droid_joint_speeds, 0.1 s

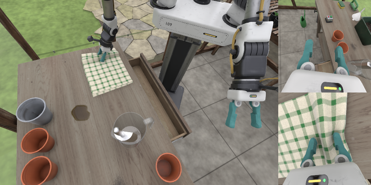R joints 37 61 -14 123 -21 -30 -156, 288 -456 899, 30 -30 -90, -70 -72 0, 44. L joints -47 37 -47 116 -153 11 -170, 573 203 1162, 75 31 -58, 37 -93 0, 59. Torso joints 829. Camera 801 -39 1511, -50 -15 -85, -36 93 5

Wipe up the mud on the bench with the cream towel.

[0.09, -0.05, 0.04, 0.01, -0.12, 0.03, 0.04, 0.53, 0.00, 0.00, 0.00, 0.00, 0.00, 0.00, 0.00, 0.18, 0.000]
